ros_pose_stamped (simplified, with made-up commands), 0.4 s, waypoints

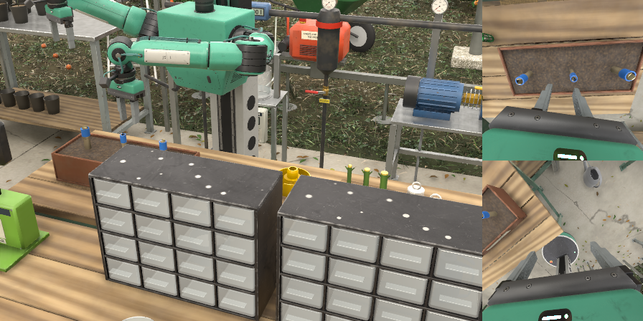R 507 -276 358, -1 0 -100, -26 -96 0, 110. L 651 150 220, 0 1 -100, -2 -100 -1, 42. Base. Camera 1763 1314 909, -73 -50 -47, -55 83 -2
right_pose: {position: {x: 0.5068, y: -0.2762, z: 0.3581}, orientation: {x: 0.991, y: -0.133, z: -0.004, w: 0.001}}
right_gripper: {position: 0.1100}
left_pose: {position: {x: 0.6509, y: 0.1504, z: 0.2204}, orientation: {x: -1.000, y: 0.012, z: -0.002, w: 0.006}}
left_gripper: {position: 0.0417}
base: {forward: 0.0000, left: 0.0000, turn_left: 0.000}

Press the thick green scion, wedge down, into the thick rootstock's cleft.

right_pose: {position: {x: 0.5066, y: -0.2743, z: 0.3586}, orientation: {x: 0.991, y: -0.133, z: -0.004, w: 0.002}}
left_pose: {position: {x: 0.6014, y: 0.2888, z: 0.2255}, orientation: {x: -0.990, y: 0.143, z: -0.001, w: 0.004}}
base: {forward: -0.0001, left: 0.0001, turn_left: 0.000}
